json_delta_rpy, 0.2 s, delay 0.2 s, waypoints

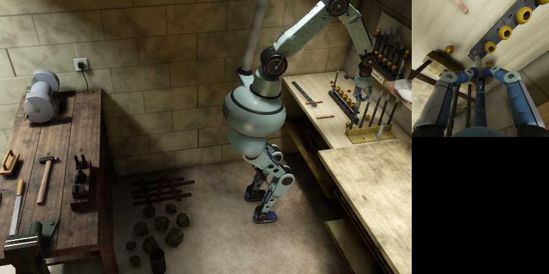R 461 -67 849, 12 3 -99, 96 26 12, 11, tips 0 -13 147, 12 7 146, -12 7 146. Base. Camera -709 -1612 1963, 16 77 -62, 98 -20 0

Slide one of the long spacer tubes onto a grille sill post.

{"arm": {"position": {"x": 0.0, "y": 0.1, "z": -3.3}, "rotation": {"roll": 0.4, "pitch": -0.7, "yaw": 0.0}, "grip": 0.00, "thumb": {"thumb_x": 0.0, "thumb_y": 2.5, "thumb_z": -1.5}, "index": {"index_x": -3.5, "index_y": -2.0, "index_z": -1.5}, "middle": {"middle_x": 4.0, "middle_y": -2.5, "middle_z": -2.0}}, "base": {"forward": -0.3, "left": -0.3, "turn_left": 0.0}}
